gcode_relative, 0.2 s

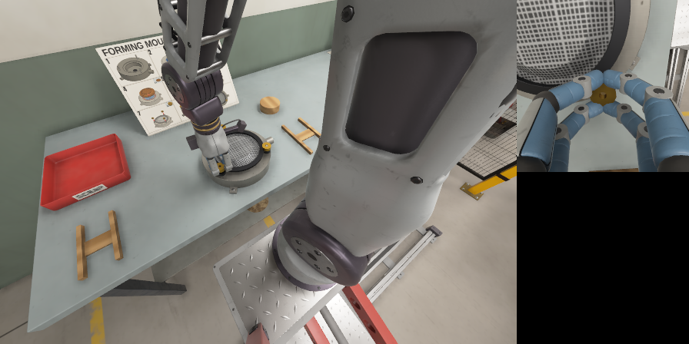R 600 81 85, 1 0 -100, -100 10 -1, 0, tips 19 -6 145, 18 7 145, -18 5 145, -18 -6 145. Base. Camera 283 151 490, 48 -31 -82, -54 -84 0

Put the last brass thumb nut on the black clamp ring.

G91 G1 X-0.2 Y0.2 Z-2.0 A0.0 B0.1 C-3.8 S0.4
